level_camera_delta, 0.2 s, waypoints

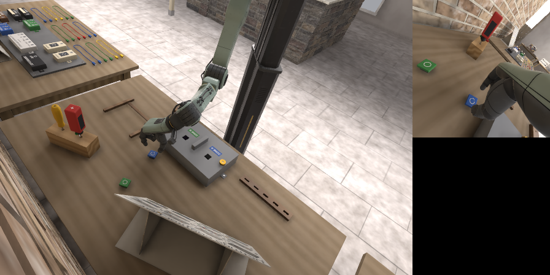R -96 767 666, -2 100 2, -93 -3 37, 30, tips 20 23 149, 19 91 151, 8 52 90, -13 48 79. Base. Camera 835, 12 71 70, 99 -17 0

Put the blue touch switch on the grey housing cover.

R500500500500500500501t500500500i500500500m499500500r500500500 B500500500
